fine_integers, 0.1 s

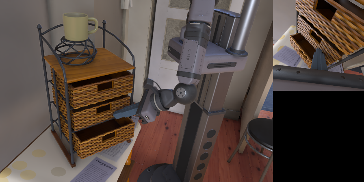R 466 210 184, 60 -55 -58, -54 -81 21, 0. Camera 654 859 664, -32 -81 -49, -94 32 8
46567,21032,18449,23874,-5849,11154,0

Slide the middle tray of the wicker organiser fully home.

46753,20661,18543,23774,-5859,11181,45
